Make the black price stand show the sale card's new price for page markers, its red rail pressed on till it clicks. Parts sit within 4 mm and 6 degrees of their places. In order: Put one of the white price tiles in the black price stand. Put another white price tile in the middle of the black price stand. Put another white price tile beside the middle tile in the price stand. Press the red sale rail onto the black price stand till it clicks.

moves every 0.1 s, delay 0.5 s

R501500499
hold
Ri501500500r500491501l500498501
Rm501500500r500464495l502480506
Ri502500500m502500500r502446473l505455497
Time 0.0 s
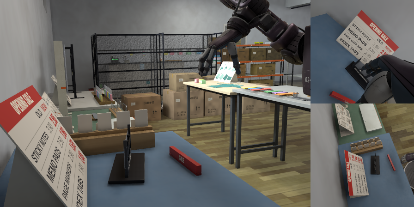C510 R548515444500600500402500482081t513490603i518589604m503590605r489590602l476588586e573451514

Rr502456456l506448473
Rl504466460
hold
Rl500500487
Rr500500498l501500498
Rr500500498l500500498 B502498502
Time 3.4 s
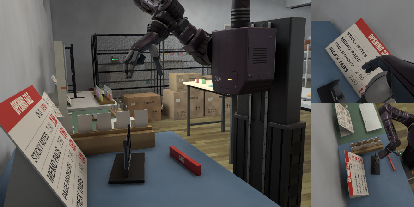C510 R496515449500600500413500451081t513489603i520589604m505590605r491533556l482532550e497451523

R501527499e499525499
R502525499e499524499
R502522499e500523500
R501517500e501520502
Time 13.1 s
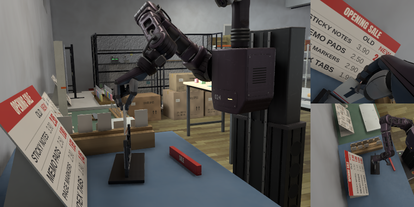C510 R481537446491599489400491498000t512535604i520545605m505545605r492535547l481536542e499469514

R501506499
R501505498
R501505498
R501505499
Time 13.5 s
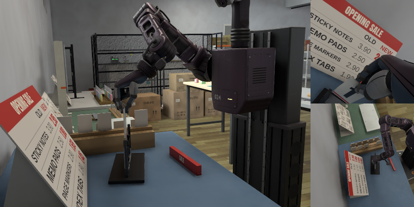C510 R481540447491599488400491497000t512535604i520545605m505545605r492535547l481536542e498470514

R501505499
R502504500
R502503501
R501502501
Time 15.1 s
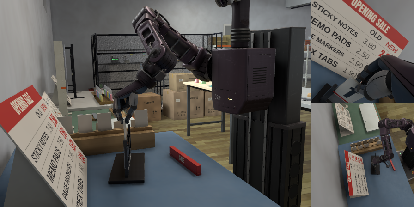C510 R480547445491599493400491497000t512535604i520545605m505545605r492535547l481536542e498474509

R501527498e499514487
R501524500
R501517501t505532481i496482491m498482489
R501509500t501512496i499494498m499493497
R501504500t500499500i500501500m500501500
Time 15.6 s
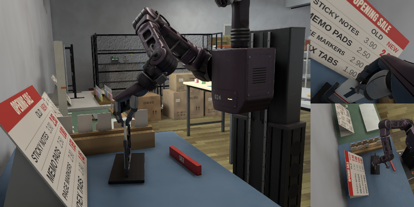C510 R481551445490599497401490496000t512535604i520545605m505545605r491536547l481536542e499477504

R501501500t500497500i501503500m500503500
R501501500t500496499i500505499m500505499
Rt500492499i500508499m500508499r500500503l500499503
Rt501493500i500507500m500506500r500499503l501498504
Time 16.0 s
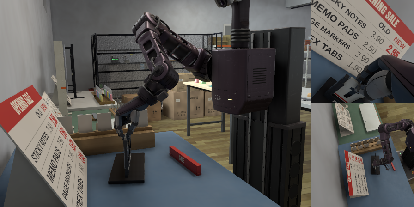C510 R481559445489599499401489496000t512535604i519545605m505545606r491536547l481536542e498481502

Rt501495501i500503501m500503500r501498506l501497504
R502493500t501499501r500499503l500499503
R501483500r500500503l500500503
R500478507500496500500r500500502
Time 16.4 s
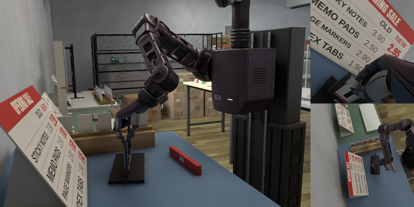C510 R481560444489599499401489496005t512531604i520549605m505549605r491536547l481536542e497481501

R498480518500489499500
R496485528500484499500r500500502e491483542
R495488532500481499500l501500501e490485548
R496491532501480499500r500500501
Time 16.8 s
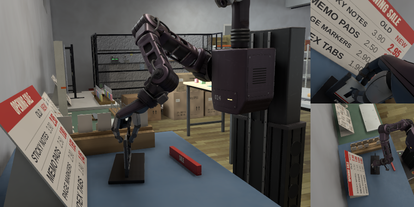C510 R481559444489599499401489496016t513525605i520554606m505553605r492534552l482533547e498480502

R497492531501480498500e486502555
R497493531501481498500l500499501e484514560
R496493531500481499500e486520561
R495494530500481500500e493517558
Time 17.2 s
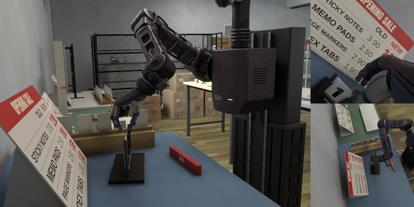C510 R480552450490599497402490483015t513526605i520553606m505553605r492534554l482534549e495475513

R496495530501481499500e498518556
R497495530502481499500e501521555
R496495530501481499500e504525554
R496495531501480500500e508525551
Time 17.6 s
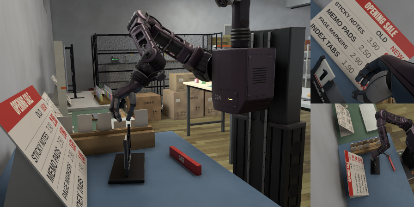C510 R478548464493600496410492457015t513526605i520553606m505553605r492534555l482533550e490475535

R496496531501481500500
R496495530501481499500
R495496530502480499500e514524536
R495496531502480500500
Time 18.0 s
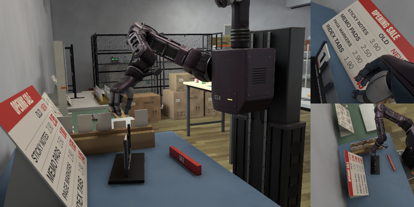C510 R475546478496600495427493432015t513526605i520553606m505553605r492534555l482532550e488485564

R496497531502480500500
R496496530501480500500
R496497530501480500500
R496498530502480500500
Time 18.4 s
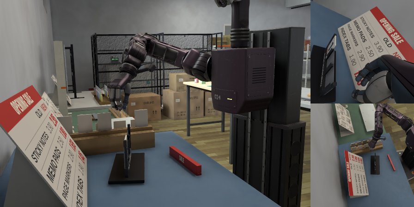C510 R473544489498600495445494417015t513526605i520553606m505553605r492534555l482532550e492492577

R496499530502480500500
R496499530502480501500
R496500530502481501500
R496501530502481500500
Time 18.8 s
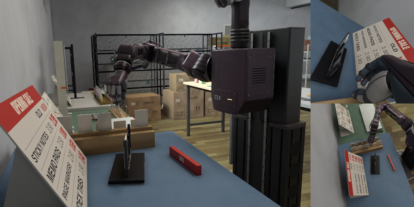C510 R471543502500600496470496405015t513526605i520553606m505553605r492534555l482532550e497501589

R496502529501481500500
R496504525501483500500
R497508519501487501500
R499508511501492501500
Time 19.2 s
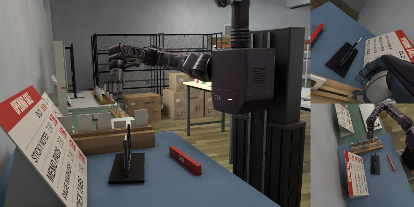C510 R468542516500600498501498400015t513526605i520553606m505553605r492534555l482532550e502507595

R500504504
hold
R501499499501500500500
hold
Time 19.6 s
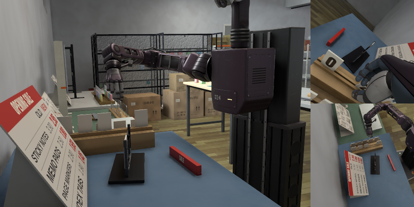C510 R467543527501600499523499403015t513526605i520553606m505553605r492534555l482532550e503509597

hold
R500507499
R500516499
R501527499
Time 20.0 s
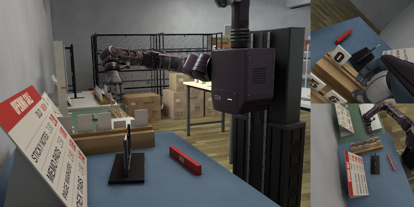C510 R466545530500600499530499404015t513526605i520553606m505553605r492534555l482532550e503510597

R501534499
R501537500
R501534500e501503500
R501526500
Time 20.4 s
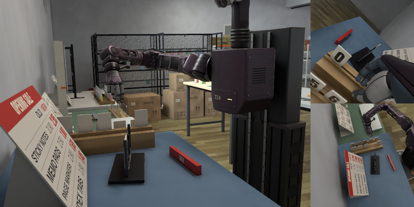C510 R466547530500600500530500405015t513526605i520553606m505553605r492534555l482532550e503510597

R501516499t500505500i500494500m500495500
R501509499
R500505499t500505500i500494500m500495500
Rt500505500i500493500m500495500
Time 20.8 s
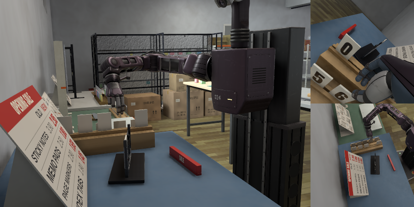C510 R466559530500600500530500405015t513526605i520553606m505553605r492534555l482532550e503512597

Rt500505500i500494500m500495500
Rt500505500m500495500
Rt500510496i498493497m500497498l500500499
R501500499t503528486i495485493m499489493r500500498l500500498
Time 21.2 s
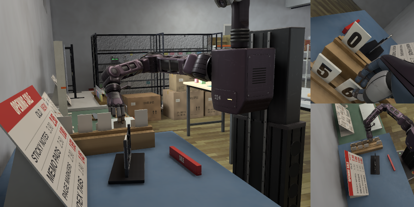C510 R466567530500600500530500405007t513530605i520549606m505549605r492534555l482532550e503513597

R501494499t507541472i493478488m498482487l501500498
R501483499t508543467i491476486m498480486r500500498l501501498
R502469496500503500500t507543467r500500498l501501498
R503459489500508499500i491475486r500500498l501500498
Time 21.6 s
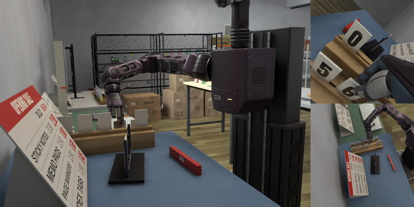C510 R466568530500600500530500404001t513531606i521545606m505545606r492534555l482532550e502513597

R504458482500513499500t508542468i491475485m498480486r500500498l500500498
R505466477499517499500i491474485r500500498l500500498
R506473474499519499500
R505479474499519499500m498479486r500500498l500500498
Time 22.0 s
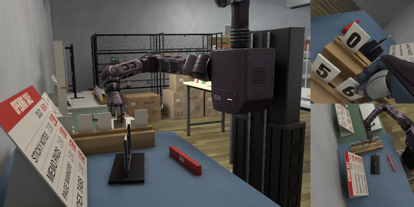C510 R466565530500600500529500404000t513534604i522544606m505544604r492534553l482533548e503513597

R505483473499520499500
R506486474498520499500e497488495
R506487474498520499500r500501498l500501499
R506488474498520499500
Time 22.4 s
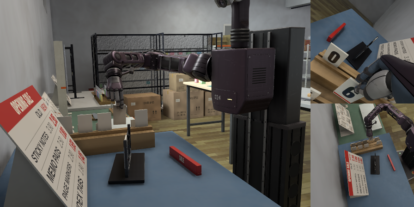C510 R467550524501600499513499401000t513534604i521544606m505545604r492534551l482533546e503510597

R506490473499521499500
R506491473498520499500
R506492474498520499500
R506493474498520499500
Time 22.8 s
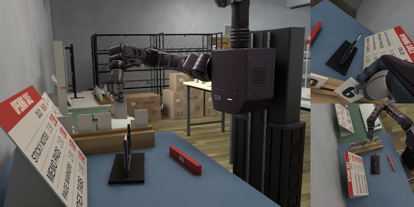C510 R470542512502600497482498402000t513534604i521544606m505545605r492534549l482533544e501504594

R506494474498521500500
R506494473498520500500
R506494473498520500500
R506496474498520500500e492475468
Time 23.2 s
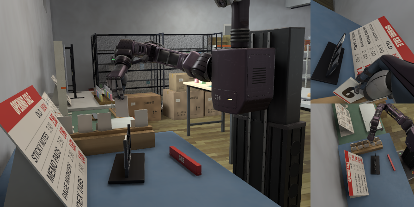C510 R472538503502600495459496409000t513534604i521544606m505545605r492535548l482534543e498500590

R506497474498520500500
R506496474498520500500
R506497474498521500500
R506498474499521500500
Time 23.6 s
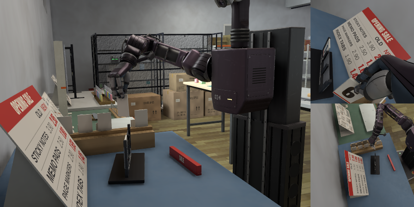C510 R474535492501600492435495424000t513534604i521544606m505545605r492535548l482534543e494492581

R507499474499520500500e501478454
R507500474499519501500e508473452
R507501474498520501500e515471449
R506503474498520501500e517476450
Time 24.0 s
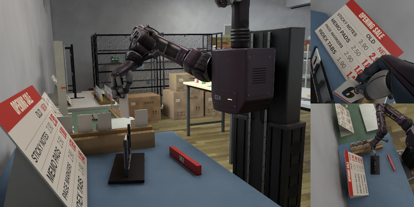C510 R476534482498599490417493445000t513534604i521544606m505545605r492535548l482534543e491482566

R505506478499517501500r499501499l500501499e517482455
R504509484499512501500e512490465
R503507490499508501500
R502504495
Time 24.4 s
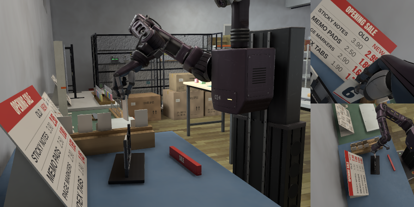C510 R478534471495599490405492471000t513535604i521544606m505545605r492535548l482534543e491473547

R502501499500501500500
hold
hold
R501499499
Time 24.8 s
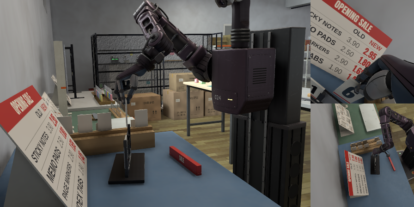C510 R480537462491599489401491496000t513535604i521544606m505545605r491536547l482535543e498465527

R500501499499502499500
R499504500497504498500
R500506501497504499500
R501506501
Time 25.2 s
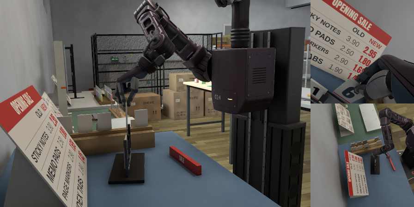C510 R480537461491599489400491498000t513535604i521544606m505545605r491536547l482535543e498465526

R501506500
R501506499
R501506499
R501505499t509541469i491473484
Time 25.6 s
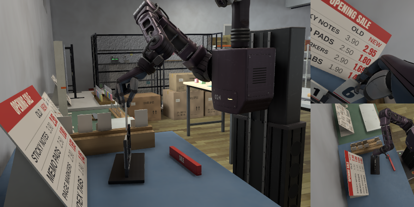C510 R480538461492599487400492501000t513535604i521544606m505545605r491536547l482535543e498466527

R501505498
R502506498
R502505498
R501504499
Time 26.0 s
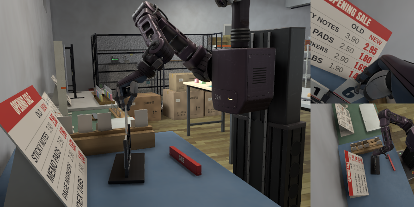C510 R480541462492599486400492502000t513535604i521544606m505545605r491536547l482535543e497467526

R501503501
R501502502
R501503501
R501503500
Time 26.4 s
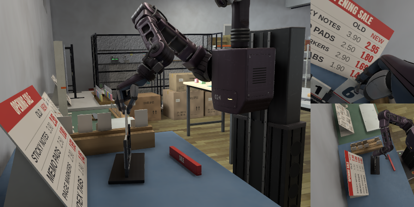C510 R480543461492599486400492502000t513534604i521544606m505545605r491536547l482535543e496468525

R501504497502500500500
R501504496504500500500
R502504495505500500500
hold
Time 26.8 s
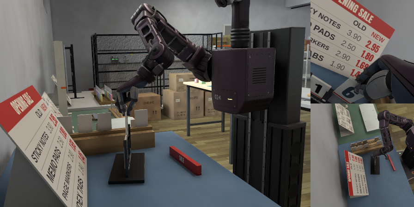C510 R480545462492599486400492502000t513534604i521544606m505545605r491536547l482535543e496469524

hold
hold
hold
R500506497503499500500
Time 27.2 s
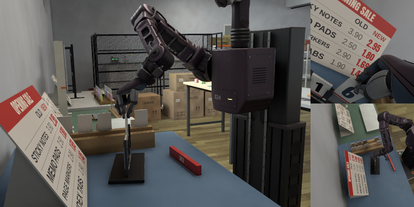C510 R480547461492599490400492502000t513534604i521544606m505545605r491536547l482535543e496470522

R500514495505499500500
R501522496504499500500e499510483
R501526498
R502523500
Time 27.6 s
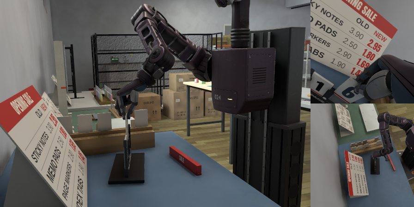C510 R480547460492599491400492502000t513534604i521544606m505545605r491536547l482535543e496470521

R501516500t506534479i493479489m498484490
R501510500t502513495i498492497m499494497
R501505500t500499500i500501500m500501500
Rt500497500i499503500m500503500
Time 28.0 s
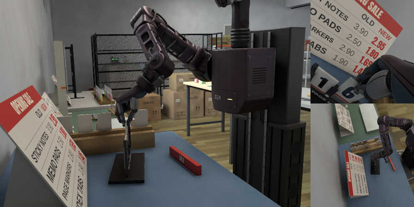C510 R480555459492600496400492500000t513534604i521544606m505545605r491536547l482535543e495474515

Rt500496499i500506500m500505500
Rt500492500i500512500m500510500r500500503l500499503
Ri499508499m500507500r500499503
Rt500496500i499504499m500503500r500498506l501498505
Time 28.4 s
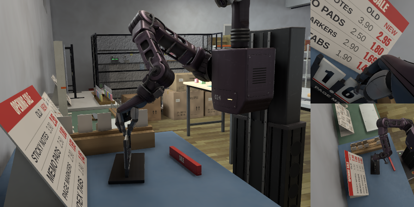C510 R480560459492600496400492500000t513533604i521544606m505545605r491536547l482535543e494477513

R501494499i499499499r500500504l500500503
R501483500t500501500r500500503
R495477502501495500500i500499500r500500502l500500501
R485479506503488500500r500500502l500500501
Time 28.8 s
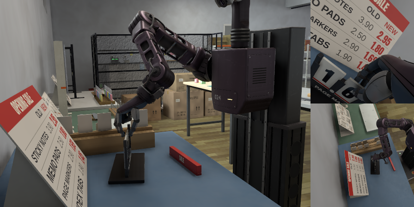C510 R480560459492600496400492500013t513527604i521553606m505552605r491535548l481535544e494477513

R478485510504483500500
R475489511504481500500r500500501l501500501
R474491512504480500500e485513540
R475492512504481501500r500499501e482522542
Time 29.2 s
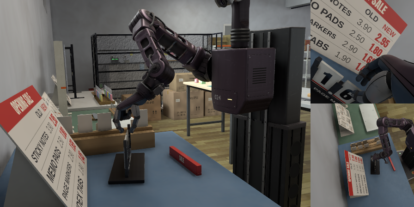C510 R480556459492600496400492500016t513525604i520553605m505553605r491535553l481534548e494476515

R475493514504481501500e483526542
R476494515504481501500l500499501
R476494515504480501500
R477494515504480502500e497514531
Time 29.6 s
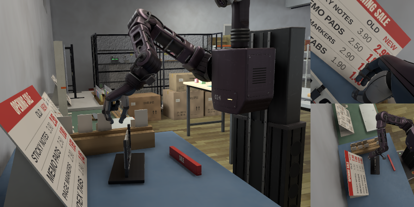C510 R469550464493600500404493472015t513526604i520553605m505553605r491534555l482534549e490475530

R477494516504480502500e497517530
R477495518504480502500
R477495519503481503500
R478496519503481503500
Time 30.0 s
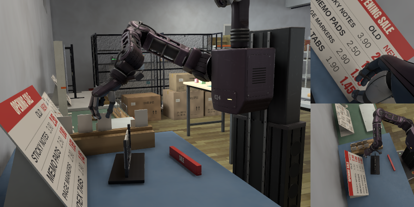C510 R460548469492600503413494450015t513526604i520553605m505553605r491534556l482533549e486482542

R478496520503480503500
R478496520503480503500
R478496522503480504500
R479496522503480504500
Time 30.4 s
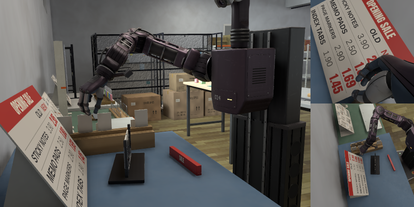C510 R450545476488599505431496428015t513526604i520553605m505553605r491534556l482533550e485487554

R480496523503480504500
R481497524503480504500
R481498525502480505500
R481499526502480505500e499512505
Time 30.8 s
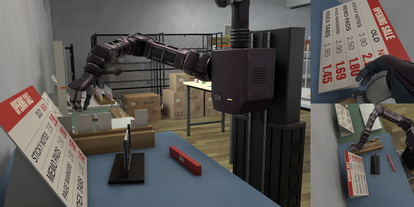C510 R438544486482598505456496410015t513526604i520553605m505553605r491534556l482533550e485493564

R482499526502480505500
R482499526501480504500
R483501527501480504500
R484502528501481505500
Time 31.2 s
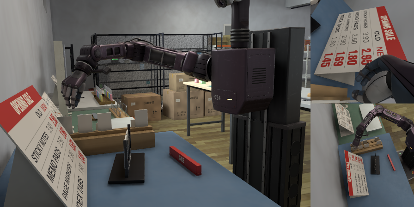C510 R431543494477597503479498402015t513526604i520553605m505553605r491534556l482533550e485498567

R487504524501483505500
R491507519501487503500
R495507511501492502500
hold
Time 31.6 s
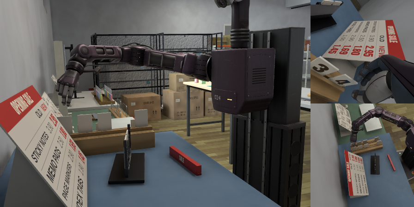C510 R421543506471596495510498401015t513526604i520553605m505553605r491534556l482533550e484504568

hold
hold
hold
R501507500
